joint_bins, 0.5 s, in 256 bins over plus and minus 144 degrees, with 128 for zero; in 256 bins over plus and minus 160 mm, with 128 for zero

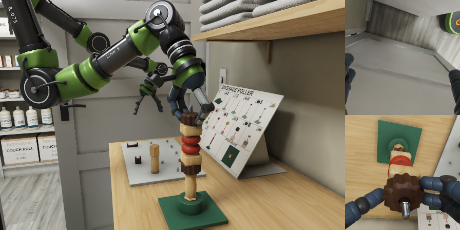R joints 37 8 114 -22 -91 -134, 438 -521 235, 14 7 -99, -5 100 6, 41, tips 0 -29 129, 12 29 130, -12 29 130. L joints 2 48 28 -1 -116 -2, 637 241 108, 0 0 -100, -100 0 0, 126, tips 0 75 145, 12 -74 147, -12 -74 147. Torso joints 816. Base. Camera 141 -995 378, 45 87 -22, 89 -46 -1

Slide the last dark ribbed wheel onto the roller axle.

129 127 131 129 126 126 100 128 120 131 128 135 132 128 135 132 128 128 128 128 128 128 255 128 128 128 128 128 128 128 128 128 128 128 128 128
